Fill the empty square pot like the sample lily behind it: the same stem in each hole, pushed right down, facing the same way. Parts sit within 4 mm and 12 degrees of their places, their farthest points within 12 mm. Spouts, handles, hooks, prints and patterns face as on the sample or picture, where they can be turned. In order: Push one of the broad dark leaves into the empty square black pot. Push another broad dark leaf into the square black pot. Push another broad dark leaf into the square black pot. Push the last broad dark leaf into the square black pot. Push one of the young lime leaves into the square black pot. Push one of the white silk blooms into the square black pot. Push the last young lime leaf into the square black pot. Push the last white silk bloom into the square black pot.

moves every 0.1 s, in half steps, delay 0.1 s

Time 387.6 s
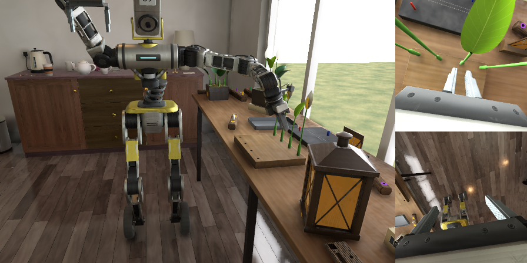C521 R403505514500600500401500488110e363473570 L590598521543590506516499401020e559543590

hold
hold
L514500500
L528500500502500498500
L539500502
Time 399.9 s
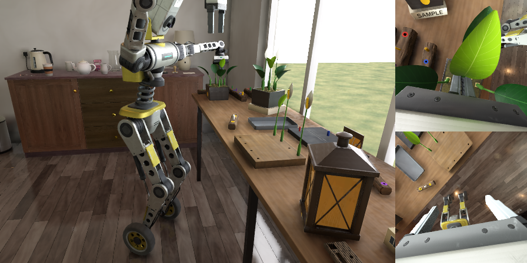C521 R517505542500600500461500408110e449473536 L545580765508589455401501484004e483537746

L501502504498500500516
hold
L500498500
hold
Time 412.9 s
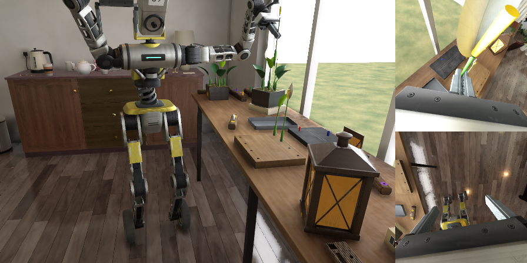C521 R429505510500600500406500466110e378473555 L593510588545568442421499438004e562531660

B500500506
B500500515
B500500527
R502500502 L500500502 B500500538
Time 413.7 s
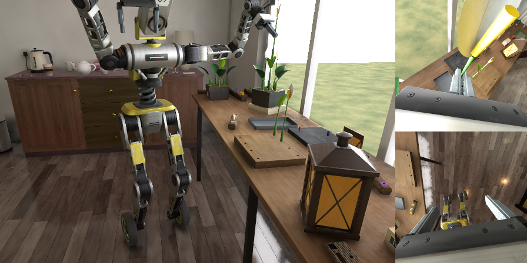C521 R450505511500600500413500450110e390473547 L597510617554568451434499425004e555531680

L500500502 B500500575
L500500502 B500500578
B500500580
B500500580
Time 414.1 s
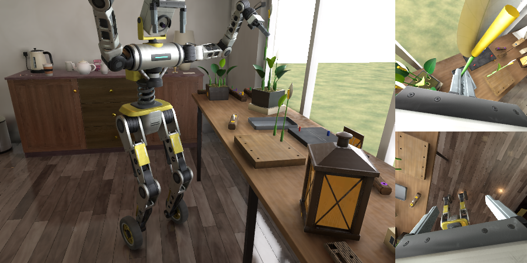C521 R476505517500600500427500432110e409473539 L595510654564568465452499412004e540532705

B500500578
B500500574
B500500569
B500500563
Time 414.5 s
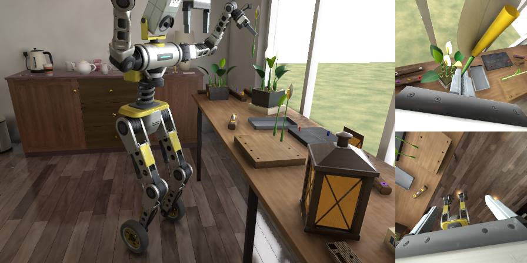C521 R500505529500600500445500417110e430473535 L584510690570568480474499404004e519532727

B500500555
B500500547
L502500498 B500500537
B500500526
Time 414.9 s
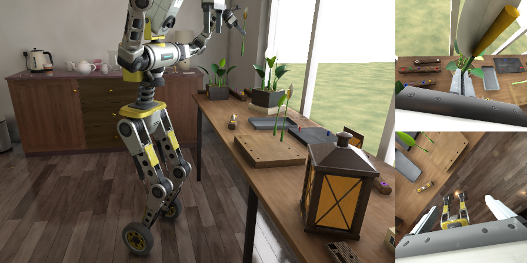C521 R515505541500600500458500409110e445473535 L572510713572568491489499401004e500532740

R498500498 L502500498 B500500515
R497500496 L501500496
hold
hold
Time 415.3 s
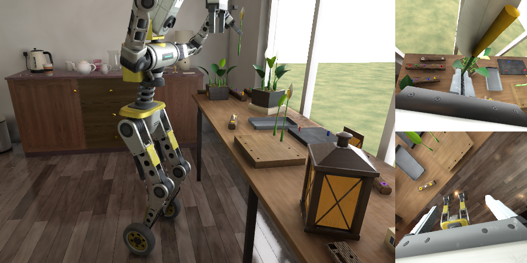C521 R518505544500600500462500408110e450473536 L569510717573568494493499400004e495531743

hold
hold
L500504512500502500500
L498510531500506498500
L494520559500510498500
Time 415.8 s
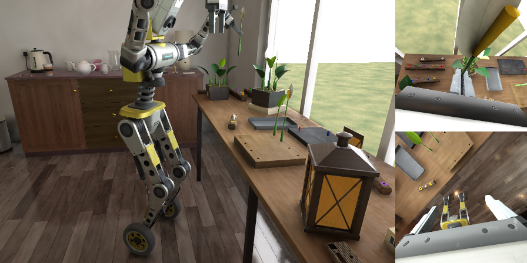C521 R518505543500600500462500408110e450473536 L570510718573568494493499400004e494532743

L492526584500512498500
L491532604502512498500
L488536613504514499500
L486538615504514499500
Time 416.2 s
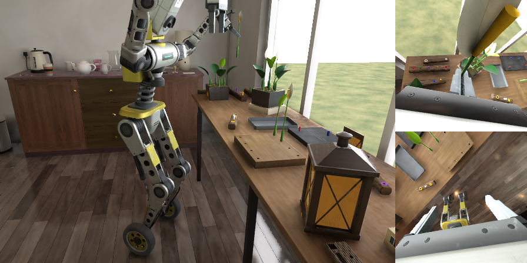C521 R518505544500600500462500408110e450473536 L568515735573567488484499401004e482533747

L484540615502514500500e480510505
L478546612502514500500e486512500
L469554604504516499500e488512500
L454566588502516502500
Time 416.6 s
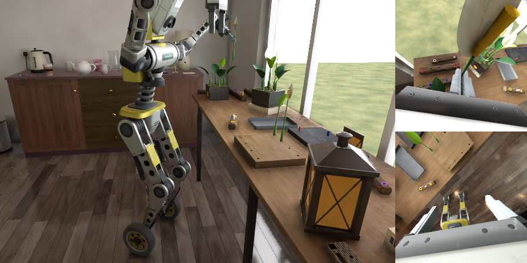C521 R518505543500600500462500408110e450473536 L565524759571567481474501404004e476535747

L441578567500516502500
L436590546498516502500
L438600529498518502500
L450608517498516502500
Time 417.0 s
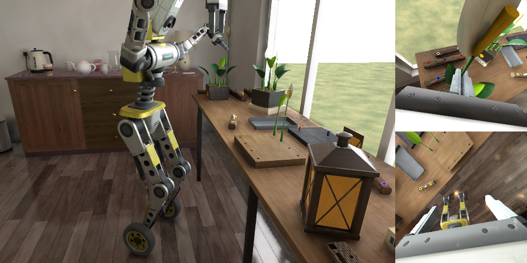C521 R518505544500600500462500408110e450473536 L553541775568568472462500407004e469539748

L465606511498512502500
L479588507498508500500
L488566504
L496540503
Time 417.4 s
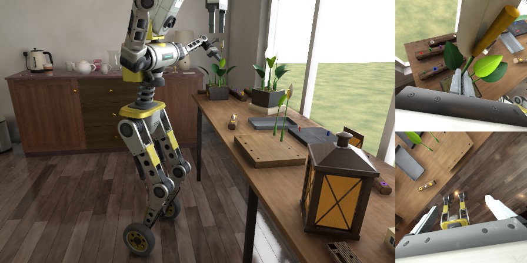C521 R518505544500600500462500408110e450473536 L545563777565568465453499411004e462547747

L500520500
L500508500
hold
L500500500
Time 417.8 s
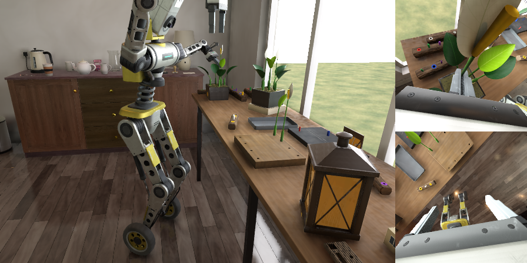C521 R518505543500600500462500408110e450473536 L545569778565568465453499412004e461549746

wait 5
L500502500502502502500
L500506500
L500510498
L500512500
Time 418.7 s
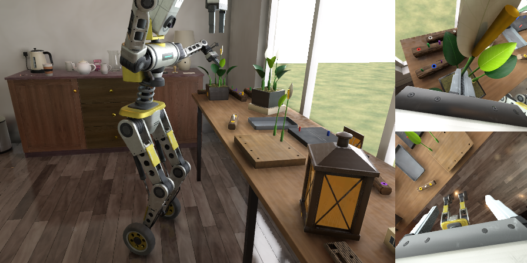C521 R518505543500600500462500408110e450473536 L545569778564568465453499412004e461549746

L500512500
L500510500
L500512500
L500514500
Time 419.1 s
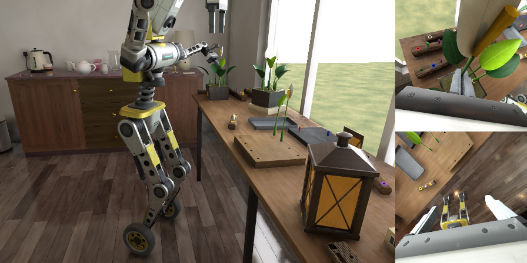C521 R518505543500600500462500408110e450473536 L545572778564568465453499412004e461550746

L500514500
L500512500
L500512500
L500514500
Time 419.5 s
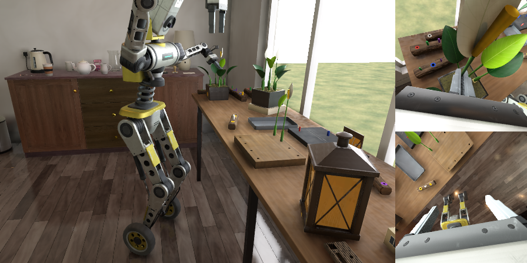C521 R518505543500600500462500408110e450473536 L545574777564568465453499412004e461551746

L500514500
L498514500500500502500
L498512500
L498514502501500504500
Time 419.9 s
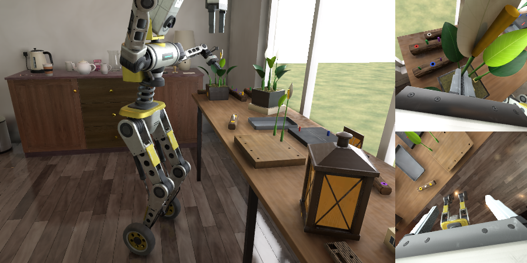C521 R517505543500600500462500408110e450473536 L545576777564568465453500412004e460552746

L500514502
hold
hold
L498508502500500502500
L498502502498500500516
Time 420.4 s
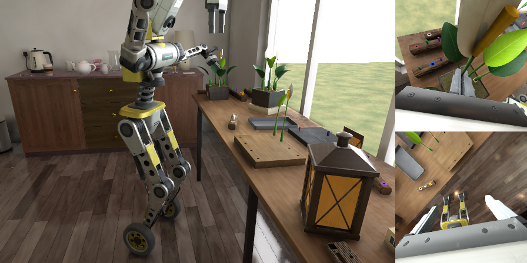C521 R517505543500600500462500408110e450473536 L545576777564568465453500412004e460552746

hold
L502498500
hold
hold
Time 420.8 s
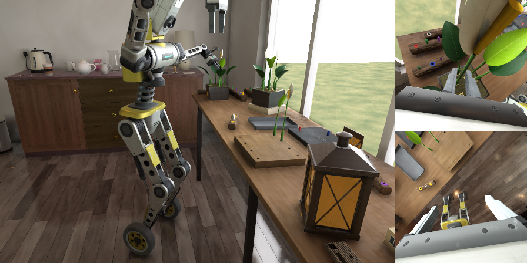C521 R518505544500600500462500408110e450473536 L544576778564568464453499412020e460552746

hold
L491494505
L479486511
L466476513500502502500
L459466508501504504500
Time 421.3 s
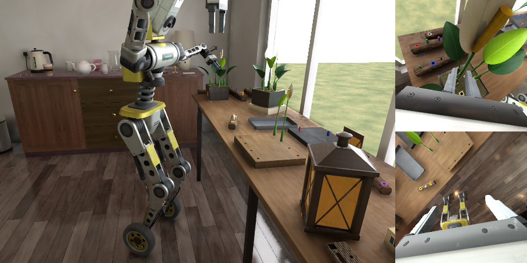C521 R518505544500600500462500408110e450473536 L543575779564568465453499412020e460551746

L452450491501508504500
L451436467501510504500
L464432434501512504500
L482438406501514504500
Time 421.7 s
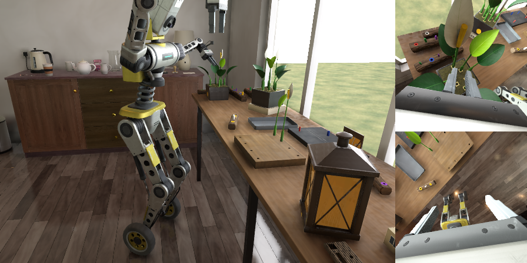C521 R518505544500600500462500408110e450473536 L533564777560570462448498415020e455548746

L502452389501516504500
L515464381499516504500
L524476375498514502500
L530486374498514502500e506512499
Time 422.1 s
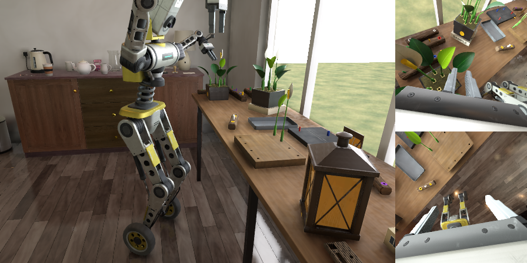C521 R518505543500600500462500408110e450473536 L532553754554572457440497420020e449548744

L534496374498512502500
L538502375498512502500
L541508377498512502500
L541514377498512500500
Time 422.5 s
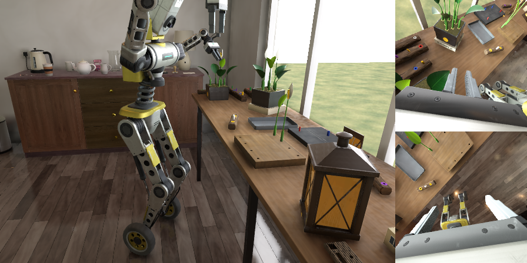C521 R518505544500600500462500408110e450473536 L538552728548573452433496426020e451549745

L541518377498510500500e544492510
L541522377498510502500e558490510
L541524379500510502500
L541524379500508500500
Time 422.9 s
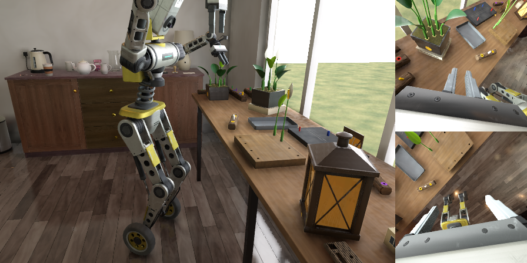C521 R517505544500600500462500408110e450473536 L546556702543574448427494431020e460546747

L539528379498508500500
L537530379498508500500
L537532379498506500500
L537532379500506500500
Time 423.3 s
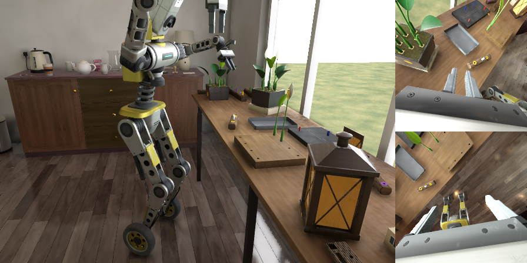C521 R518505544500600500462500408110e450473535 L554561676539574446423494436020e477540747

L535532380
L535534380498504498500
L535536378498504498500
L533538380498504498500
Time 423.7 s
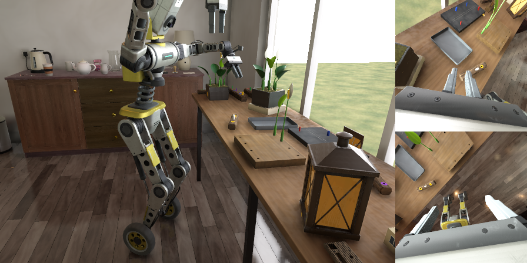C521 R518505543500600500462500408110e450473535 L562568651537574444421494439020e501534740

L533538380e603490418
L533538380500502498500
L533536380500502498500
L533536378498502498500
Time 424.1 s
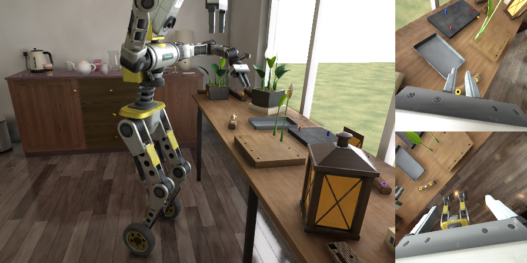C521 R518505544500600500462500408110e450474536 L568576625536574443420494441020e523532724

L535536380498502498500
L535536380498504498500
L537534379
L541534381499502496500e533514382
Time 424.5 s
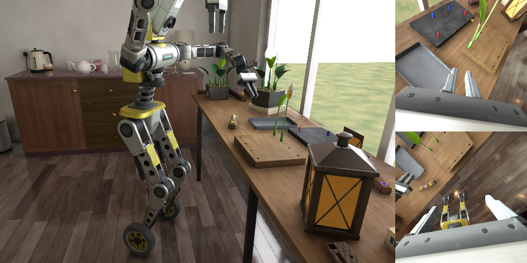C521 R518505544500600500462500408110e450474536 L575584599535573442418493443020e537535701

L544532384499504496500
L545528392
L542520413498502498500
L535512436498502498500
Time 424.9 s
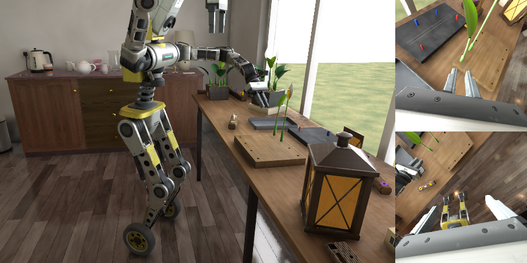C521 R518505543500600500462500408110e450473536 L583591575534573441417494445020e542539676

L523508462
L513502480
L507500491
hold
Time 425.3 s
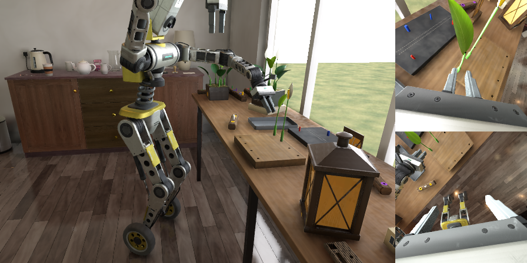C521 R518505543500600500462500408110e450474536 L588593566534572440416493446020e542542664

hold
hold
hold
L508502489500502500500
L517504477
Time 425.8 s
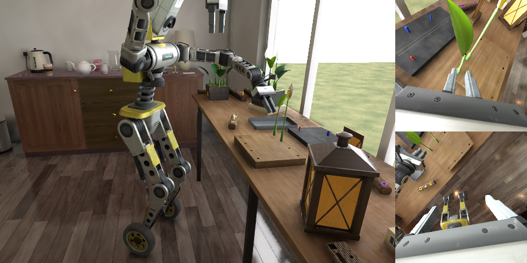C521 R518505544500600500462500408110e450474536 L589593565534572440416494446020e542542664

L519506467500502500500
L521506465
L516504473
L510504484
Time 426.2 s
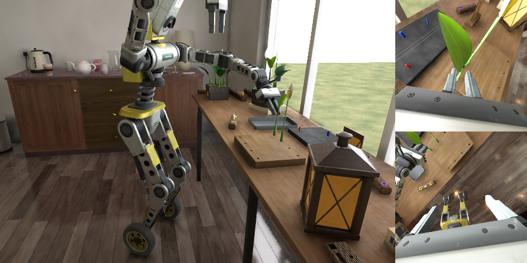C521 R518505543500600500462500408110e450474536 L593594558533572439416494447020e540544655

hold
L502500498
hold
L500500500498500498480
hold
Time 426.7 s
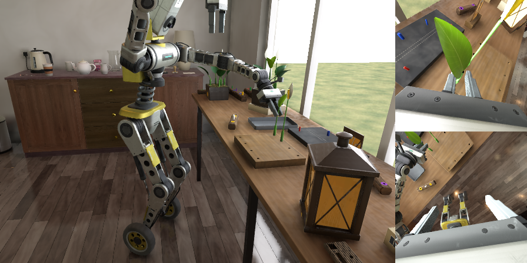C521 R518505544500600500462500408110e450474536 L594595557533572439416494447020e539545652

L500500500500500500500
L502500500
hold
L500500500
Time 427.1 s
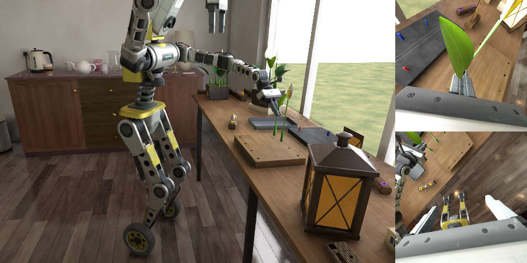C521 R518505543500600500462500408110e450474536 L594595557533572439416494447004e539545652

hold
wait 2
L500486500
L500472500
L500458502e505474505
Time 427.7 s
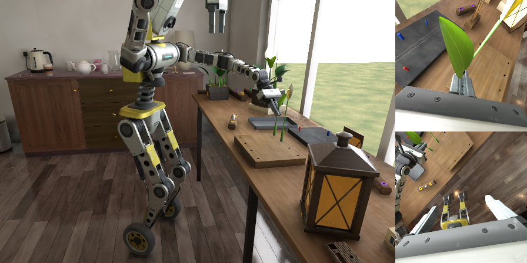C521 R518505543500600500462500408110e450474536 L594594557533572439416494447004e539545652

L499454506e506466513
L488450530500496500500e513460547
L478450560500490500500
L469454589500486500500
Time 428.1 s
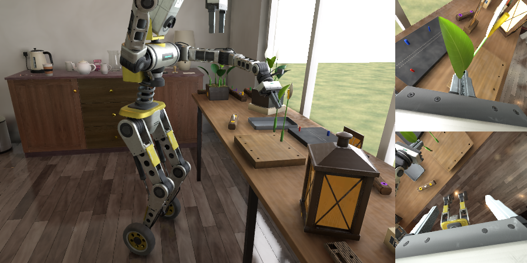C521 R518505543500600500462500408110e450473536 L593584559534572439416494446004e541538657

L461460607500482502500
L458464615500480502500
L456466617500480502500
L456466617500480500500e475472609
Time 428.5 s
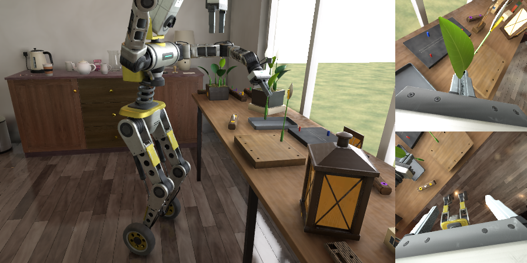C521 R518505543500600500462500408110e450473535 L585575581542571444424494435004e542530681

L458466615502482500500
L458468613502482502500
L461468609500482502500
L469474589500484500500
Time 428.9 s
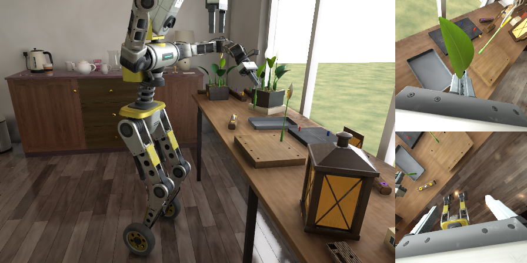C521 R518505543500600500462500408110e450473536 L576567606549571450434494425004e535526704

L475482564500488500500
L485490539
L493494521502496502500
hold
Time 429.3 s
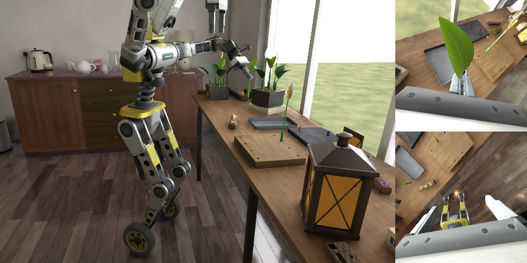C521 R518505544500600500462500408110e450473536 L570563620554571454440494420004e528526716

L498500502500500500500
hold
L500500500
hold
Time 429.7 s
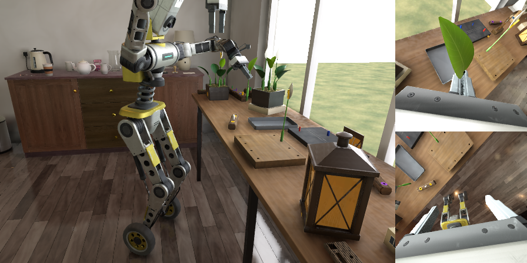C521 R518505543500600500462500408110e450473536 L570563622554571455441494420004e528526717

hold
hold
L500500498
hold
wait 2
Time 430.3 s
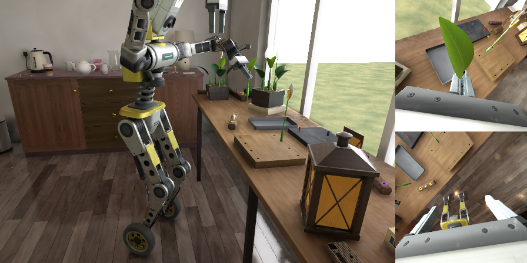C521 R518505543500600500462500408110e450473536 L570563621554571455441494420004e528526717

B500500504
B500500517
B500500535
L501500504 B500500550
R503500504 B500500560
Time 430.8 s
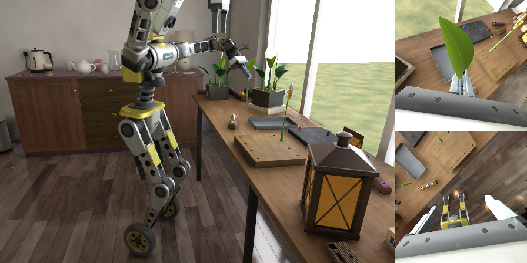C521 R522505547500600500467500406110e454473536 L570563628556572458445494417004e523526721

L500500502 B500500564
B500500561
L500500500500498500500 B500500552
B500500538
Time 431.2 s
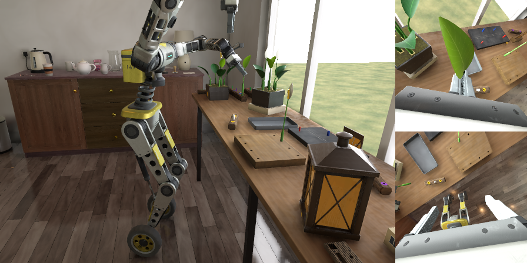C521 R535505565500600500484500401110e471473542 L568563653563571469461494408004e504526736

B500500520
R499500496
L501500496
hold
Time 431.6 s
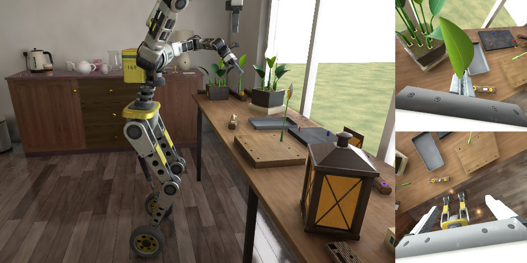C521 R539505572500600500492500400110e477473544 L565563663565571474469494405004e496526741

R498500500
L500500502500502500500
hold
hold
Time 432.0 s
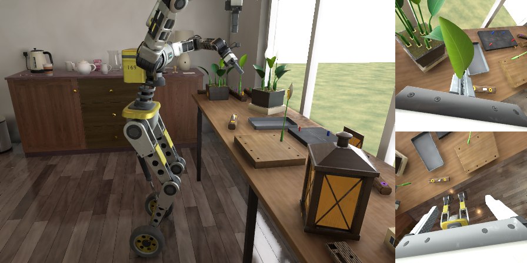C521 R539505572500600500491500400110e476473544 L566563662565571473468494405004e497526740

L500498502
L496494513500498500500
L490486530500494500500
L482472557500490502500
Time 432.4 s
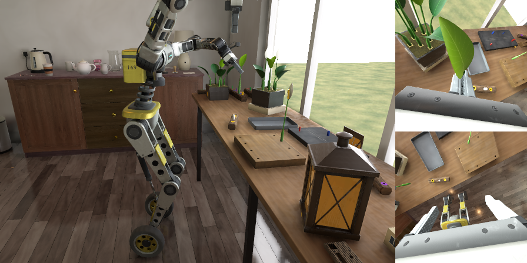C521 R539505572500600500491500400110e476473544 L565562664565572474469494405004e496526741

L474458583500488502500
L466450598500484502500
L461448607501480504500
L455450610503480504500
